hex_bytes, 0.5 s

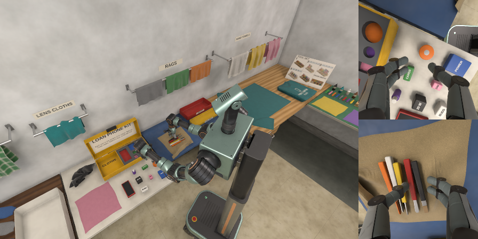R -97 1266 1101, 0 100 -1, -50 1 86, 36, tips 0 -27 145, 12 26 147, -12 26 147. L -268 1206 826, 13 98 18, 83 0 -56, 40, tips 0 29 146, 12 -28 147, -12 -28 147. Base. Camera 2072, -2 69 73, 100 3 0

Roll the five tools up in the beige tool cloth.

7F77AC80E800800800B72800800800800800800800800800800800800800800800AE6800800800800800800800800800800800800
